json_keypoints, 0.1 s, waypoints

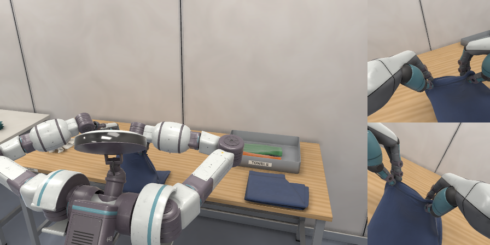R 702 127 970, 19 17 -97, 98 -1 19, 4, tips 22 47 152, 30 72 154, 6 71 153. L 718 267 995, 18 -35 -92, -98 1 -20, 0, tips 21 -47 155, 30 -67 156, 6 -67 155. Base. Camera -714 -531 1799, 88 26 -40, 27 -96 -2
{"right": {"points": [678.9, 106.9, 1086.4, 689.8, 127.3, 968.0, 713.2, 127.1, 972.6], "thumb": [21.7, 47.5, 151.9], "index": [29.9, 72.2, 154.2], "middle": [5.5, 71.2, 153.4]}, "left": {"points": [696.2, 308.6, 1105.1, 708.3, 266.8, 992.9, 728.0, 266.5, 996.9], "thumb": [20.5, -46.6, 154.6], "index": [30.0, -66.8, 156.0], "middle": [6.0, -67.4, 154.7]}, "base": [0.0, 0.0, 0.000]}

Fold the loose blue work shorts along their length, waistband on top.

{"right": {"points": [683.2, 106.8, 1083.3, 697.1, 127.3, 965.5, 716.7, 127.1, 969.5], "thumb": [22.9, 59.9, 147.7], "index": [29.7, 63.5, 151.0], "middle": [6.3, 69.0, 152.3]}, "left": {"points": [701.9, 308.2, 1102.0, 715.0, 266.4, 989.9, 734.6, 266.2, 994.0], "thumb": [22.6, -60.9, 150.4], "index": [29.5, -57.2, 152.4], "middle": [6.2, -63.5, 152.9]}, "base": [0.3, 0.0, 0.000]}
